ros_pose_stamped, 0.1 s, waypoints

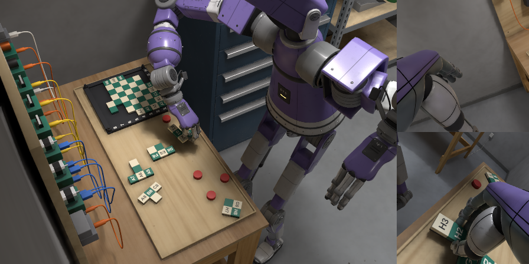R 284 -181 49, 1 2 -100, -1 100 2, 23, tips 15 28 124, 23 65 125, 6 66 125, -10 42 56. L 301 385 433, 0 0 -100, -100 0 0, 96, tips 15 12 123, 21 -106 124, 4 -106 125, -13 -107 122. Base. Camera 914 570 1260, -42 -47 -77, -76 65 2
right_pose: {position: {x: 0.2838, y: -0.1809, z: 0.0488}, orientation: {x: -0.005, y: 1.000, z: 0.012, w: 0.003}}
right_gripper: {position: 0.0226}
right_thumb: {thumb_x: 0.0149, thumb_y: 0.0278, thumb_z: 0.1241}
right_index: {index_x: 0.0233, index_y: 0.0654, index_z: 0.1251}
right_middle: {middle_x: 0.0062, middle_y: 0.0655, middle_z: 0.1252}
right_ring: {ring_x: -0.0098, ring_y: 0.0422, ring_z: 0.0559}
left_pose: {position: {x: 0.3014, y: 0.3846, z: 0.4334}, orientation: {x: 0.707, y: -0.707, z: 0.000, w: 0.001}}
left_gripper: {position: 0.0960}
left_thumb: {thumb_x: 0.0150, thumb_y: 0.0120, thumb_z: 0.1231}
left_index: {index_x: 0.0211, index_y: -0.1057, index_z: 0.1242}
left_middle: {middle_x: 0.0040, middle_y: -0.1062, middle_z: 0.1253}
left_ring: {ring_x: -0.0125, ring_y: -0.1069, ring_z: 0.1215}
base: {forward: 0.0000, left: 0.0000, turn_left: 0.000}

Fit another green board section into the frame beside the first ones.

right_pose: {position: {x: 0.2840, y: -0.1809, z: 0.0528}, orientation: {x: -0.005, y: 1.000, z: 0.012, w: 0.002}}
right_gripper: {position: 0.0084}
right_thumb: {thumb_x: 0.0159, thumb_y: 0.0412, thumb_z: 0.1207}
right_index: {index_x: 0.0225, index_y: 0.0586, index_z: 0.1232}
right_middle: {middle_x: 0.0059, middle_y: 0.0586, middle_z: 0.1229}
right_ring: {ring_x: -0.0098, ring_y: 0.0423, ring_z: 0.0558}
left_pose: {position: {x: 0.3014, y: 0.3849, z: 0.4337}, orientation: {x: 0.707, y: -0.707, z: 0.000, w: 0.000}}
base: {forward: 0.0003, left: -0.0002, turn_left: 0.000}
